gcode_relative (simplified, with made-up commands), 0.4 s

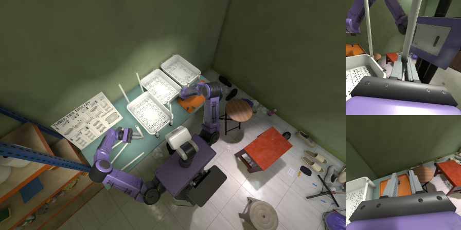R 389 -574 181, -19 -92 -34, -98 20 0, 31. L 391 80 229, -71 -71 -3, -71 71 -2, 13. Base. Camera -21 129 1259, 34 -28 -90, -67 -74 -2

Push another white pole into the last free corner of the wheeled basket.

T2 G91 G1 X-2.2 Y-0.4 Z0.2 A-0.1 B0.4 C0.2 S0.0
